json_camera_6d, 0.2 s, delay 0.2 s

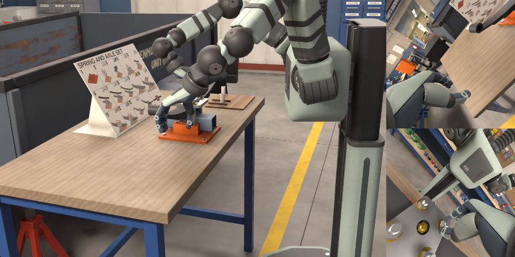R 3 -102 1596, 7 94 33, 91 7 -40, 8, tips 12 24 104, 13 53 106, 5 36 62, -8 34 55. L -37 -2 1164, 3 94 34, 94 9 -33, 40, tips 37 -22 103, 17 -75 105, 6 -75 107, -11 -74 102. Base. Camera 1388, -3 -94 -34
{"right": {"position": [0.003, -0.102, 1.596], "rotation": [0.398, -0.327, 0.857, 0.915, 0.074, -0.397], "gripper": 0.008, "thumb": [0.012, 0.024, 0.104], "index": [0.013, 0.053, 0.106], "middle": [0.005, 0.036, 0.062], "ring": [-0.008, 0.034, 0.055]}, "left": {"position": [-0.037, -0.002, 1.164], "rotation": [0.342, -0.333, 0.879, 0.939, 0.090, -0.332], "gripper": 0.040, "thumb": [0.037, -0.022, 0.103], "index": [0.017, -0.075, 0.105], "middle": [0.006, -0.075, 0.107], "ring": [-0.011, -0.074, 0.102]}, "base": [0.000, 0.000, 0.000]}

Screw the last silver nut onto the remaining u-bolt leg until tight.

{"right": {"position": [0.002, -0.100, 1.596], "rotation": [0.773, -0.238, 0.588, 0.632, 0.211, -0.746], "gripper": 0.000, "thumb": [0.014, 0.042, 0.098], "index": [0.016, 0.034, 0.098], "middle": [0.005, 0.036, 0.059], "ring": [-0.008, 0.034, 0.052]}, "left": {"position": [-0.037, -0.002, 1.164], "rotation": [0.342, -0.331, 0.879, 0.939, 0.090, -0.332], "gripper": 0.040, "thumb": [0.037, -0.022, 0.103], "index": [0.016, -0.074, 0.105], "middle": [0.006, -0.074, 0.107], "ring": [-0.011, -0.075, 0.103]}, "base": [0.000, 0.000, 0.000]}
